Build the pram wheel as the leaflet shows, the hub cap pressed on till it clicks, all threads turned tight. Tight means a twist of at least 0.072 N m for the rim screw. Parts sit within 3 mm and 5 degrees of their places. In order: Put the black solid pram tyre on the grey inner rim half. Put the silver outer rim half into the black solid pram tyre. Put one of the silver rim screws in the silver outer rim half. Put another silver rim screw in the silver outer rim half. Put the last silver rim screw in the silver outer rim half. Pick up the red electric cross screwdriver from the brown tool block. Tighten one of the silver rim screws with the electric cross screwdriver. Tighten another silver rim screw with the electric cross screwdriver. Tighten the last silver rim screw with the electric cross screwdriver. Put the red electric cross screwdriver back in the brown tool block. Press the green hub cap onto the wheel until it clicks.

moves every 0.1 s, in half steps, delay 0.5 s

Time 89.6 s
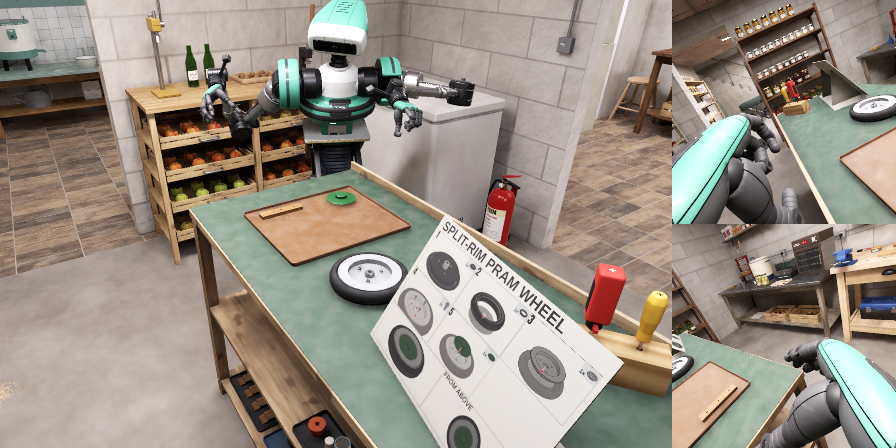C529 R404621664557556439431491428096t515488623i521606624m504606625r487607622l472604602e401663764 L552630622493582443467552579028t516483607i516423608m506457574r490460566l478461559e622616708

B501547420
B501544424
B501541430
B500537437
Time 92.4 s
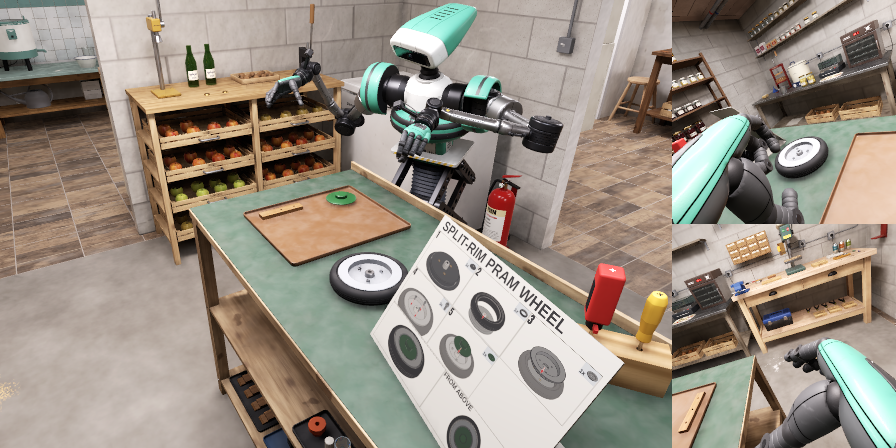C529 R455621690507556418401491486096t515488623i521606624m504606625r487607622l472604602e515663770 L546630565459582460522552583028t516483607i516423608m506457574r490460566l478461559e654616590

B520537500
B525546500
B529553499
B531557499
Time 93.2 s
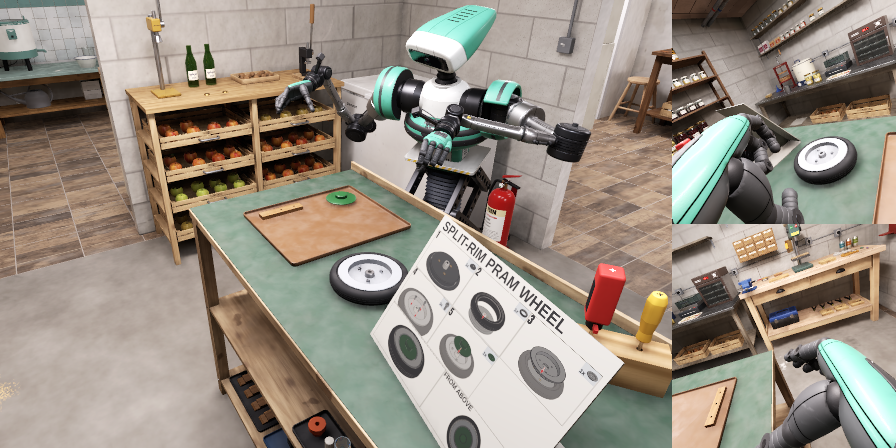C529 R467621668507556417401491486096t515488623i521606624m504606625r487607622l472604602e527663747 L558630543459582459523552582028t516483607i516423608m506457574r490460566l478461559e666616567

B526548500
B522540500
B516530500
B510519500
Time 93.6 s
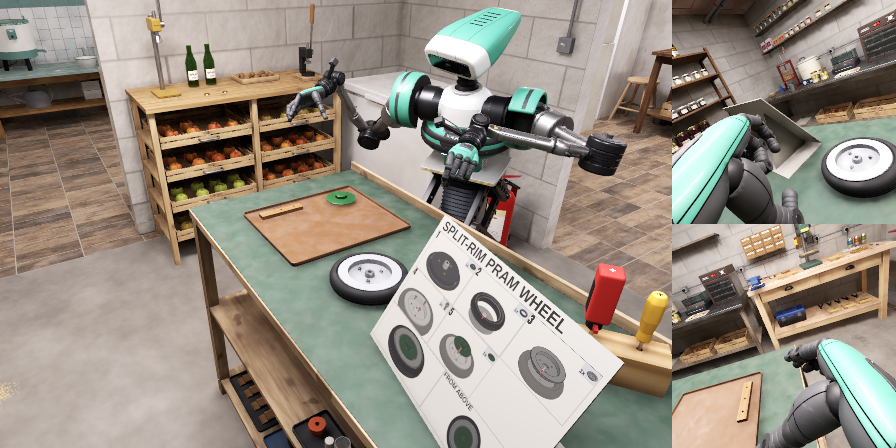C529 R480621643507556418401491486096t515488623i521606624m504606625r487607622l472604602e539663723 L570630518459582460523552582028t516483607i516423608m506457574r490460566l478461559e678616542

hold
hold
hold
hold
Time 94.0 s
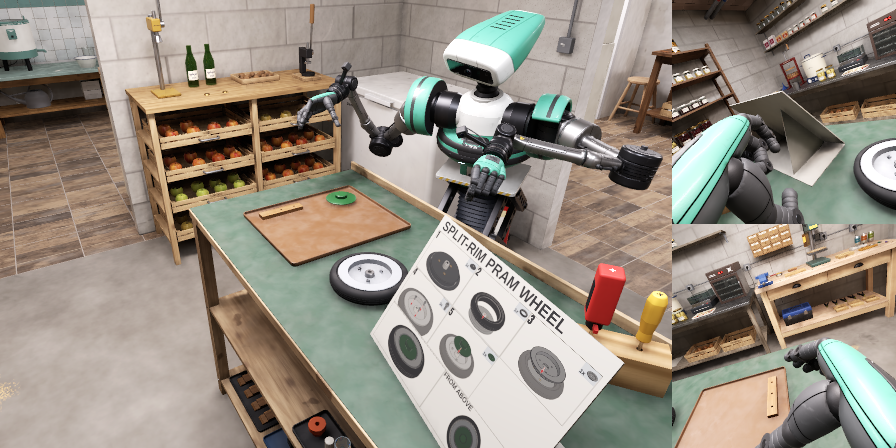C529 R488621625507556418401491486096t515488623i521606624m504606625r487607622l472604602e548663706 L579630500459582460523552583028t516483607i516423608m506457574r490460566l478461559e687616525

hold
hold
hold
hold
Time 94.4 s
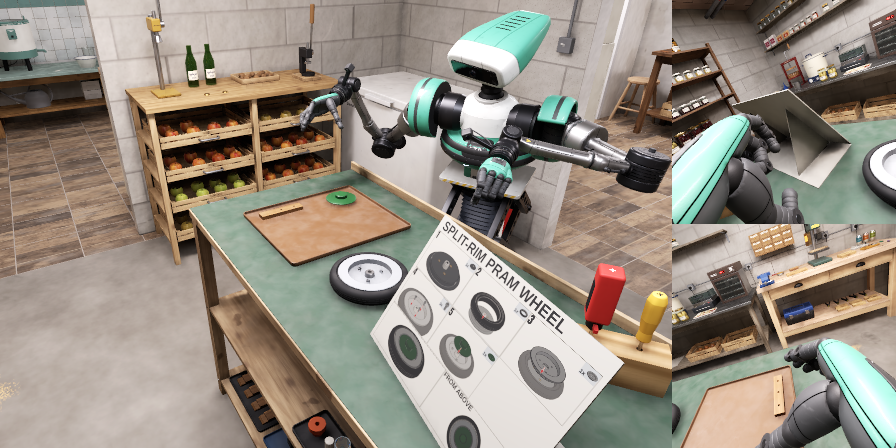C529 R489621624507556417401492486096t515488623i521606624m504606625r487607622l472604602e549663704 L579630499459582460523552582028t516483607i516423608m506457574r490460566l478461559e688616523

hold
hold
Lt500501499
Lt501501501i500499502m500500501
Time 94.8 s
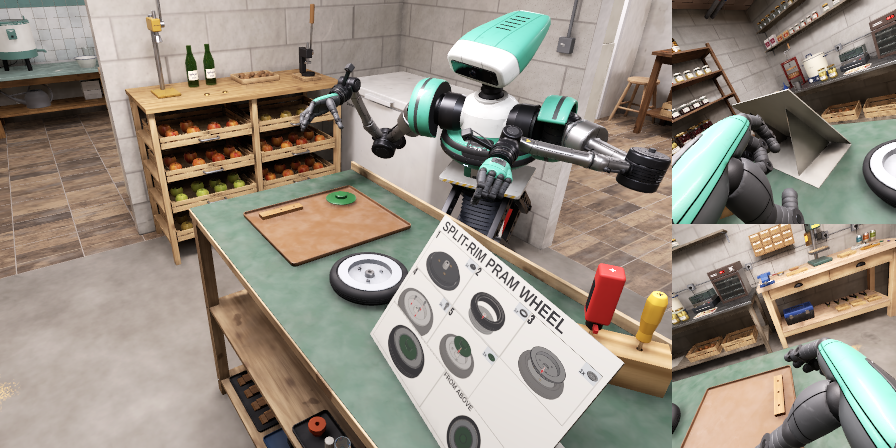C529 R489621624507556418401491486096t515488623i521606624m504606625r487607622l472604602e549663703 L580630499459582460523552582028t516483607i516423608m506457574r490460566l478461559e688616523

Lt502506509i500492511m499498514r500500503l501500501
Lt502515516i502481517m498485536r499500526l502502516
Lt498523514i503476512m498455546r496469553l499489540
Lt498522506i505483504m499447533r495444550l493457545
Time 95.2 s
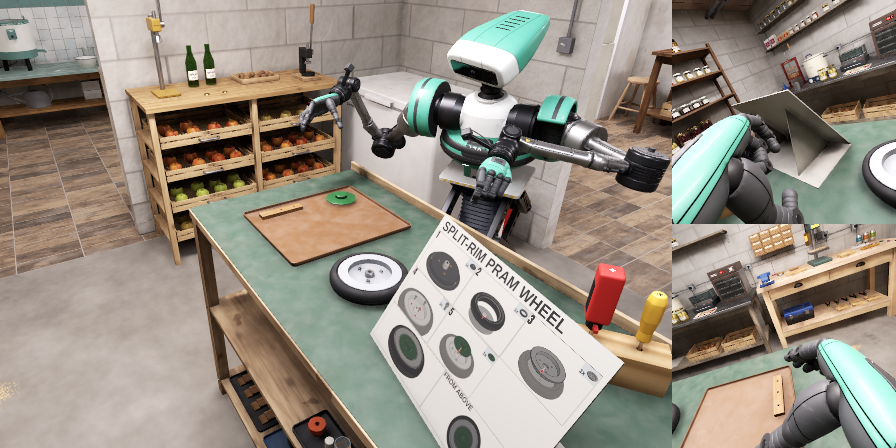C529 R489621624507556418401491486096t515488623i521606624m504606625r487607622l472604602e549663704 L579630499459582460523552582028t516483607i516423608m506457574r490460566l478461559e688616523

Lm500457513r498437524l492438525
Lt499506499i502498499m500477501r501467503l494452504
Li501499500m500490500r502484498l500478495
Ll500491495
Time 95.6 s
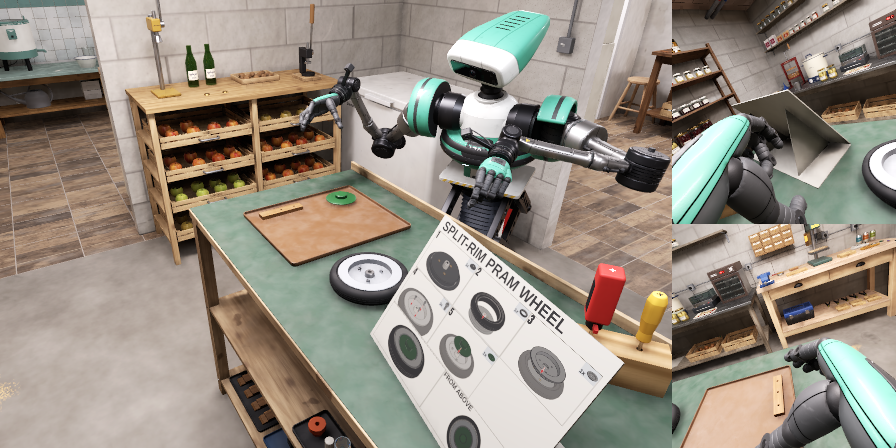C529 R489621624507556418401491486096t515488623i521606624m504606625r487607622l472604602e549663704 L579630499459582460523552582062t517498623i517402625m504440612r489457597l480463580e688616523

hold
Lt500495501i500504501m500501500r500500499l500499500
R490508480502494502500 L514498486500492508500t500489502i500511502m500507500r500506500l500505503
R475522452504484504500 L531496467500482518500t500485501i500515501m500511500r500511500l501507504
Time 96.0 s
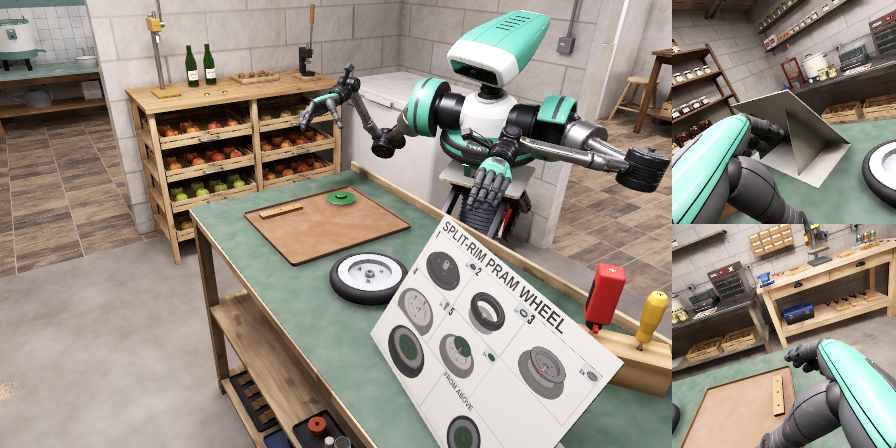C529 R489621624507556418401491486096t515488623i521606624m504606625r487607622l472604602e549663704 L579630499459582460523552582096t515512623i521395624m504395625r488398622l472401605e688616523

R461534425508474506500 L543494455500474526500t500488500i500512500m500512500r500512500l500506503
R452540409510470508500 L545494451502472528500t500497500i500503500m500511500r500511500l500508503
R448542401510468510500 L545496451502472528500t500498500i500502500m500505500r500504500l500504502
R448544401508468510500 L545496451500472528500t500496500i500501500m500499500r500503500l500504501
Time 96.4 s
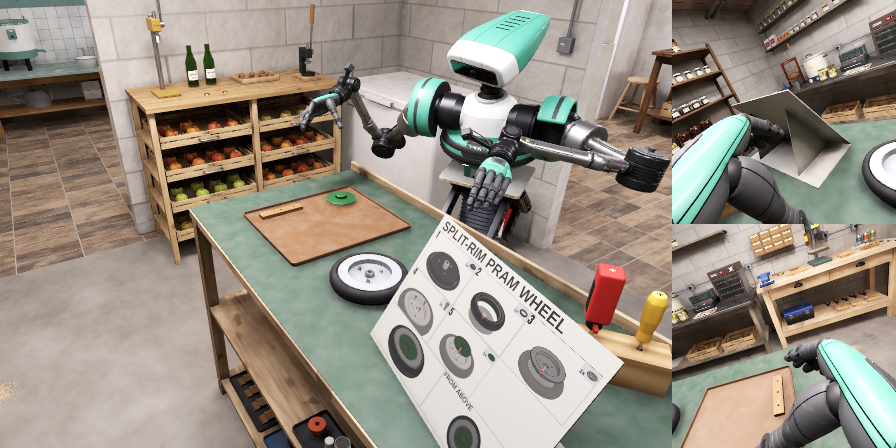C529 R489621623508557418402491485096t515488623i521606624m504606625r487607622l472604602e548663704 L580630498459581459520552583094t515507624i521400625m504397625r488396622l472399604e689617523

R454542399508466510500 L545494451500472528500t500489500i500504500m500499500e522500510
R462540395508466510500 L545494451500474528500t500499500i500501500m500502500
R474534404508472510500 L539494457500476526500l501502501
R487526422506478508500 L533498465500480520500
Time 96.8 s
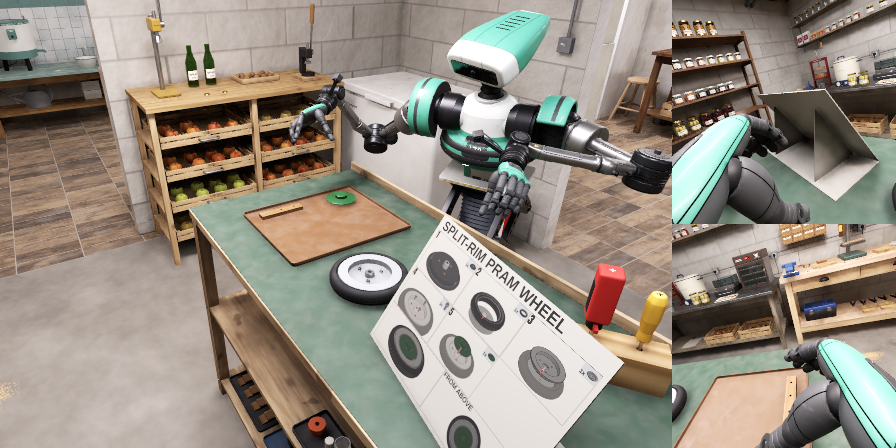C529 R480629606521562425407488464096t515488623i521606624m504606625r487607622l472604602e536656702 L589628488452573451495553585072t515497625i521410626m504410625r488410622l472408608e695619525

R495520434504480506500e454416479 L528498474500484516500
R497516438504484506500e458410477 L526496476500484516500l500499500
R499516446504492504500e469446471 L524496476500486514500
R503514448500496502500e481506460 L522498476502486514500
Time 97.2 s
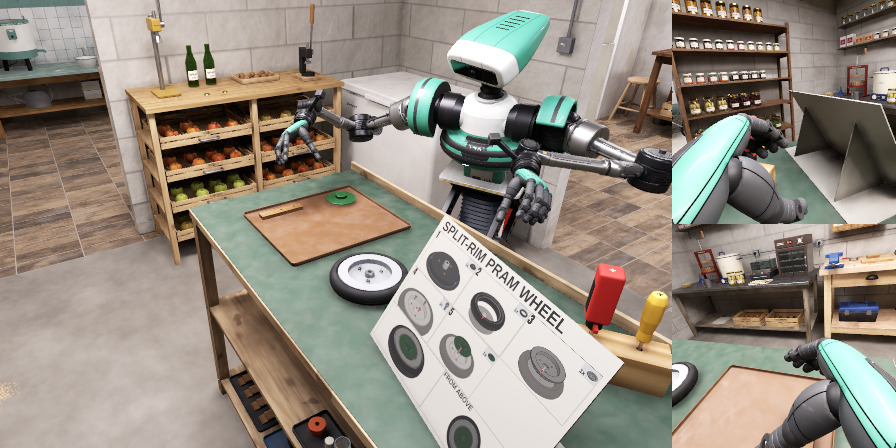C529 R473638586535569436420486442096t515488623i521606624m504606625r487607622l472604602e520642695 L598627478449564442469549582066t515493625i521412626m504411625r488411622l472410609e699619527

R507514446500496502500e487546448 L522496476502486514500l500499500
R513516440500496502500 L524496474500484516500
R527516422502496502500 L531496465500480520500
R540516403502494502500 L539496457500476524500
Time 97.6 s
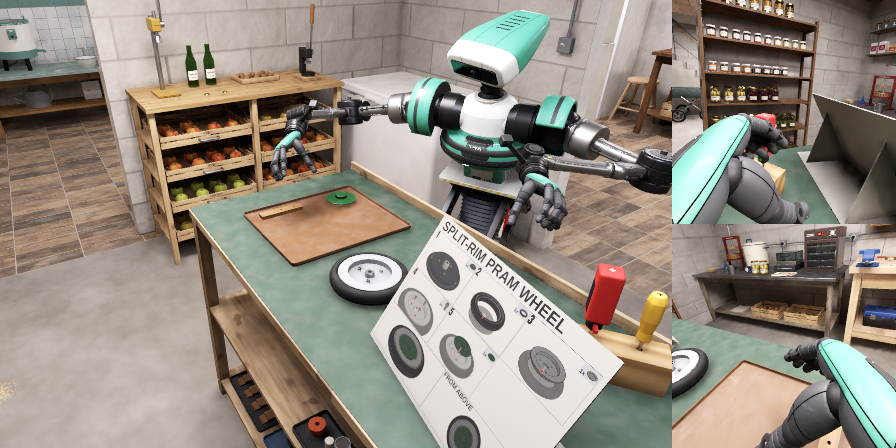C529 R473643573539572443428486432096t515488623i521606624m504606625r487607622l472604602e512627690 L603626473449558437455544577067t515494625i521412626m504411625r488411622l473410609e700620528

R552516395502492502500 L543496453502474528500
R558516397502492502500 L543494451502472528500
R560514401502492502500 L543494453500472528500
R560512401502492502500 L543494453500472528500e494498496
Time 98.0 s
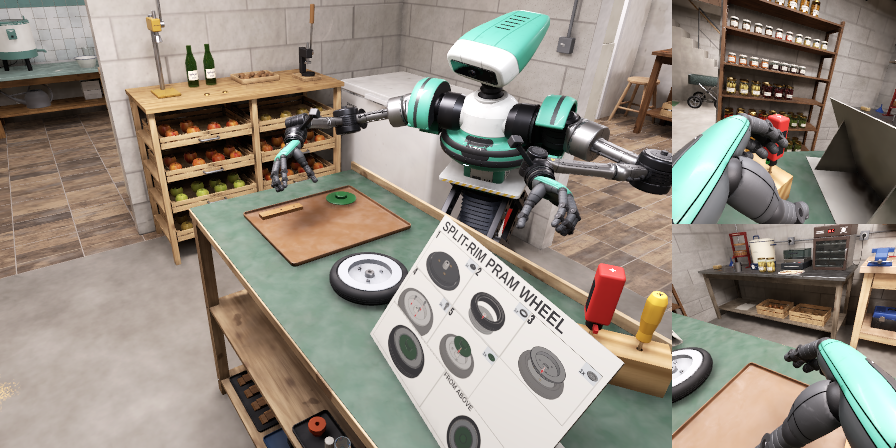C529 R476646561541573445430486430096t515488623i521606624m504606625r487607622l472604602e509637678 L608625467450553431441537572067t515494625i521412626m504411625r488411622l473409609e701620528

R560512401502492502500 L543494453500472528500
R560514399502492504500 L543494451502472528500
R560514399502492502500 L541494453502474528500
R560514401500494502500 L535496459500476524500
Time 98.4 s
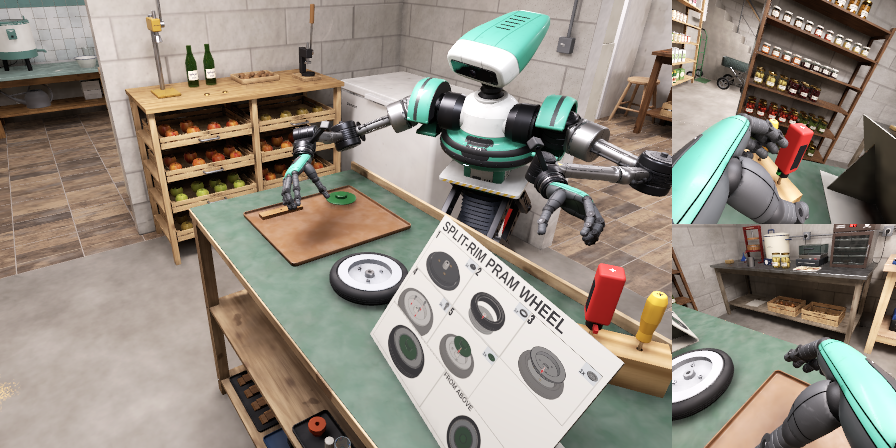C529 R487649539543575449435487425096t515488623i521606624m504606625r487607622l472604602e509644659 L617624456454544423423523559067t515494625i521412626m504411625r488411622l473409609e700622528

R558516403500494502500 L522496478500486514500
R552520411502494502500 L508498494500494504500
R535530441502496502500
R516536472
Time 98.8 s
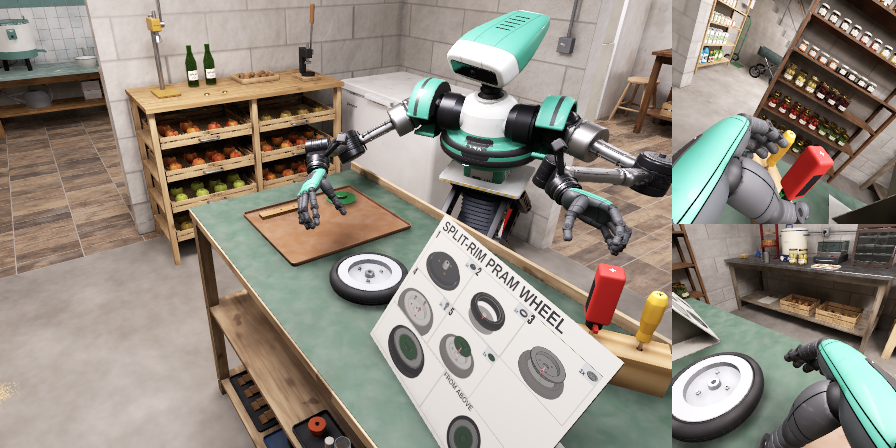C529 R500652519545576454441487421096t515488623i521606624m504606625r487607622l472604602e512646639 L626623446462536415410505543067t515494625i521412626m504411625r488411622l473409609e698622527

R502528494
hold
R500500502
hold
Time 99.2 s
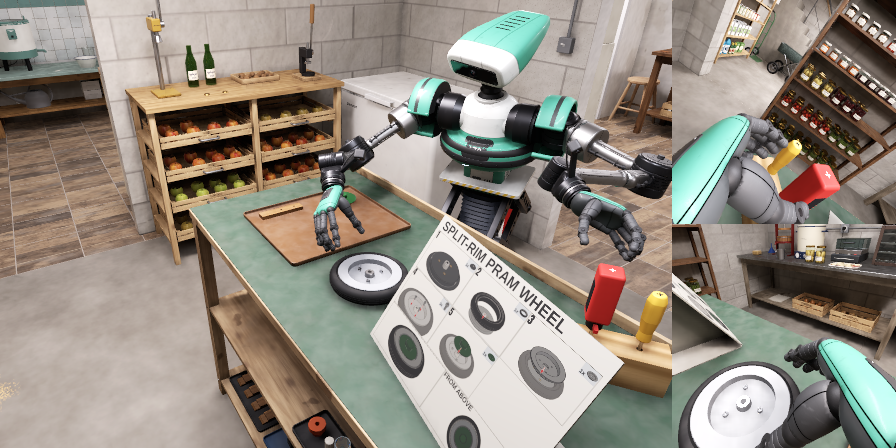C529 R511656502546578457445487418096t515488623i521606624m504606625r487607622l472604602e518645623 L629622443466534412407500536067t515494625i521412626m504411625r488411622l473409609e697622527

R500500500
hold
hold
L502498500
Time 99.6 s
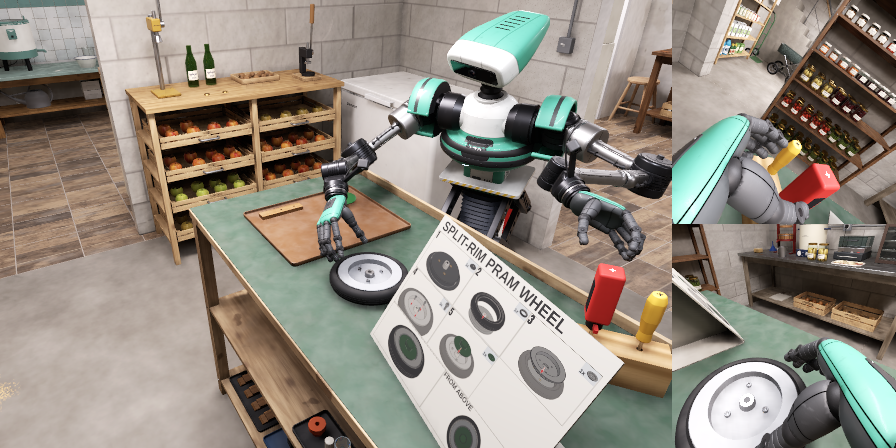C529 R511660501546578457444487418096t515488623i521606624m504606625r487607622l472604602e519646623 L629622443466534412407500536067t515494625i521412626m504411625r488411622l473409609e697622527

hold
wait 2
R508512500 L494516482500502500500
R514524500 L485530462
R516528500 L479542450500502500500
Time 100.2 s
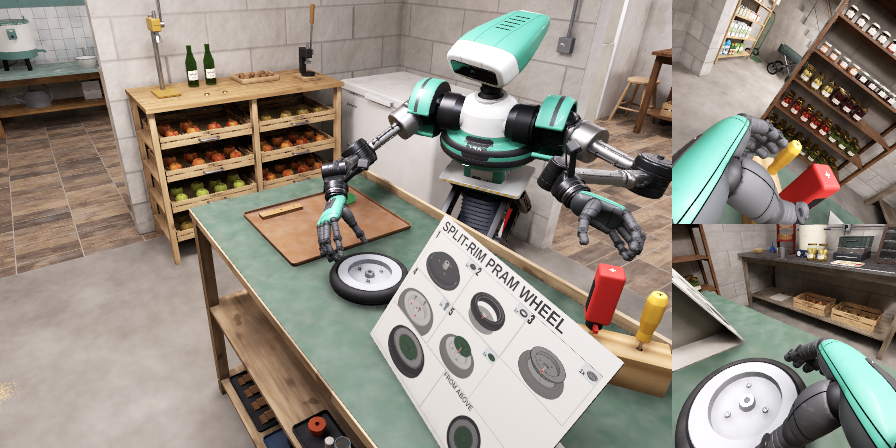C529 R511660501546578457444487418096t515488623i521606624m504606625r487607622l472604602e519646623 L629622443466534412407500536067t515494625i521412626m504411625r488411622l473409609e697622527

R510524500 L479540450500502500500e470508489
R506518500e498504506 L483532456500502500500
R502514502e498500504 L485520462
R500510502 L485516468
R498514502 L487514468
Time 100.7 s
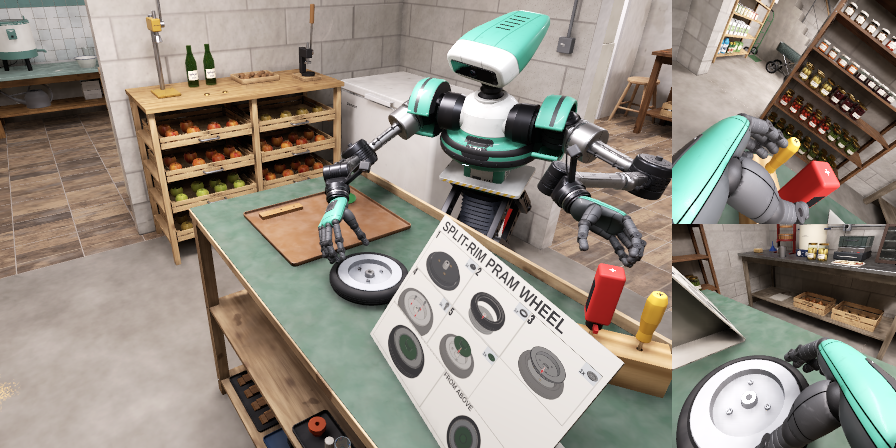C529 R513663501546578457444487418096t515488623i521606624m504606625r487607622l472604602e520648624 L627626438465534413407500537067t515494625i521412626m504411625r488411622l473409609e693624525

R500516500 L487514470
R500516500 L488510472
R500516500 L492508482
Rt497501500
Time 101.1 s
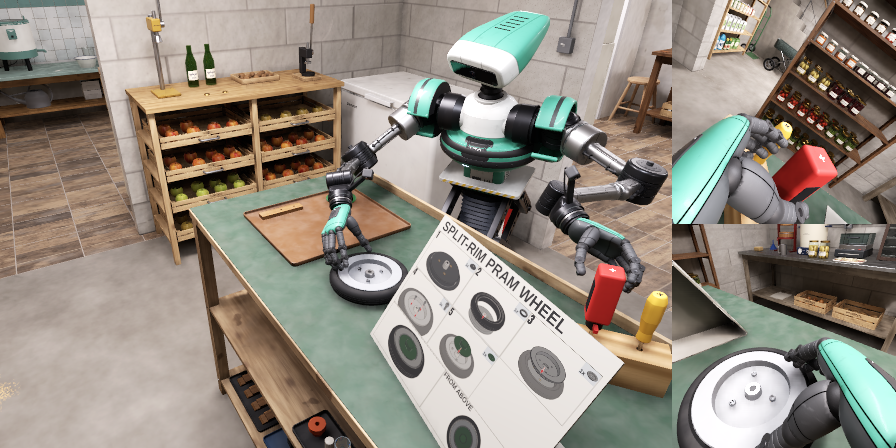C529 R514666501546578457444487418096t515488623i521606624m504606625r487607622l472604602e520649624 L624632429464534413408500538067t515494625i521412626m504411625r488411622l473409609e687625523

Rr497500500
Rt496501500
Rt495502500r496499501 L500500498
hold
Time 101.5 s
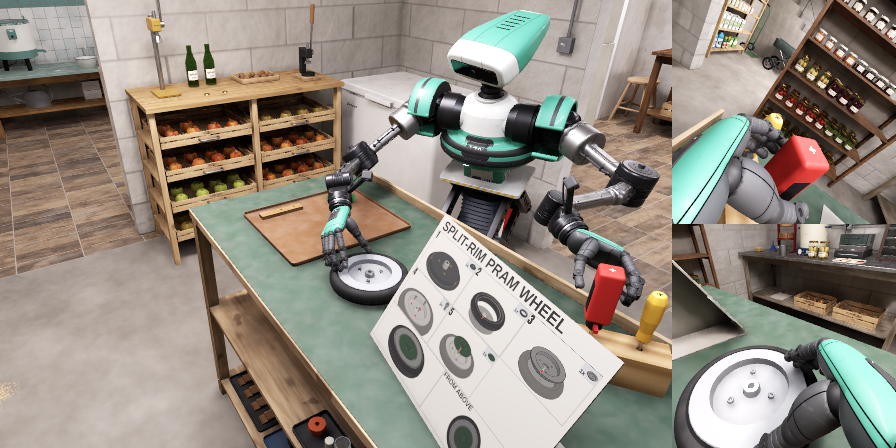C529 R513667501546577456444486418096t517487623i521606624m504606625r489607621l472604602e520649624 L621635423464534413408500538067t515494625i521412626m504411625r488411622l473409609e683626522

Rt495502500r496499501 L498500496
Rt495503501
Rt495503501r496498500
Rt494503501
hold
R500516500r496498501
